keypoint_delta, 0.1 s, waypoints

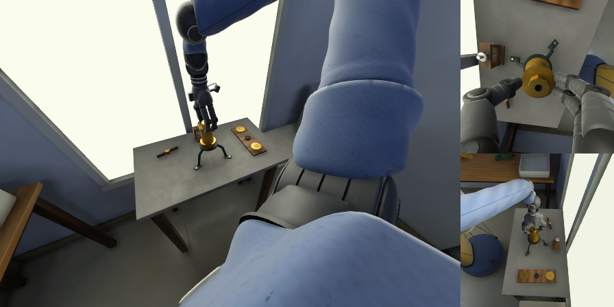R -113 398 580, 0 100 -1, 54 -1 -84, 58, tips 0 -40 176, 15 41 177, -15 40 178. Base. Camera 608, 0 71 70, 100 0 0

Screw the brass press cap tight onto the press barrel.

R500500499545500499455501502t500524493i500481496m500481496 B500501500
